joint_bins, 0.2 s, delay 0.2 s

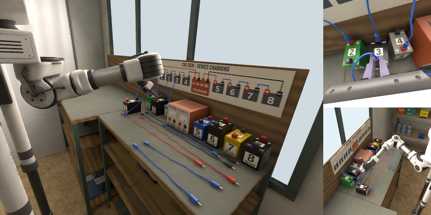R joints 34 104 -96 113 54 -73 88, 820 176 150, 72 1 -70, 2 -100 1, 13. Torso joints 658. Base. Camera 236 -636 410, 59 74 -33, 79 -61 4

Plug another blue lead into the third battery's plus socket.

129 129 131 129 130 127 127 0 128 128 128 128
